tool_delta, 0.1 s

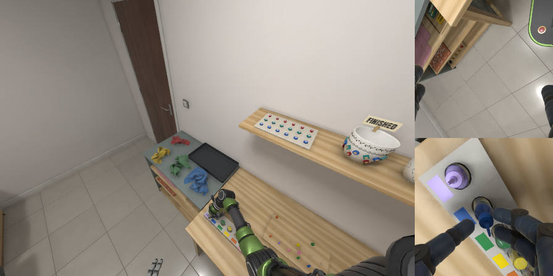R 62 981 365, 9 99 4, 94 -10 34, 20, tips 0 -19 145, 12 18 147, -12 18 146. L -217 833 42, 3 88 48, -4 48 -88, 126, tips 0 75 145, 12 -74 147, -12 -74 147. Base. Camera 1845, 0 65 76, 100 0 0

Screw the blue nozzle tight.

R500501499501507426501t500500500i500500500m500500500 L500500500
